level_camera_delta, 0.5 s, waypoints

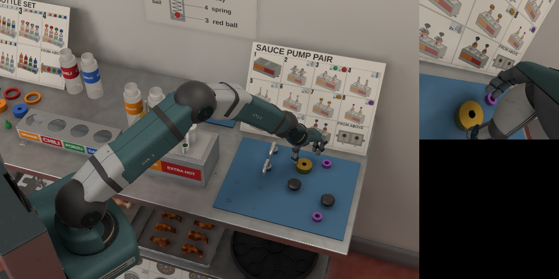R 255 1288 1193, 0 100 0, 83 0 55, 64, tips 15 7 124, 21 86 126, 4 86 125. Base. Camera 1350, -2 71 70, 100 3 0

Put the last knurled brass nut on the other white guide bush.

R500540500500500500491t500505500i500496500m500495500 B500500500
